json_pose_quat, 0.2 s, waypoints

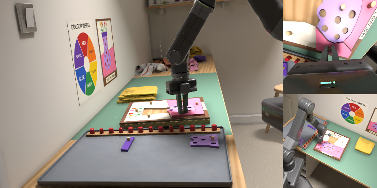R 435 -234 52, 1 0 -100, -99 -14 -1, 11. Base. Camera 733 960 420, -12 -97 -23, -98 14 -10
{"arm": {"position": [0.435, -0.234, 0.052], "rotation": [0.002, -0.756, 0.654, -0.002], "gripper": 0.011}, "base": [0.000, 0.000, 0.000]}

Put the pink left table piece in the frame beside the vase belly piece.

{"arm": {"position": [0.435, -0.234, 0.050], "gripper": 0.007}}
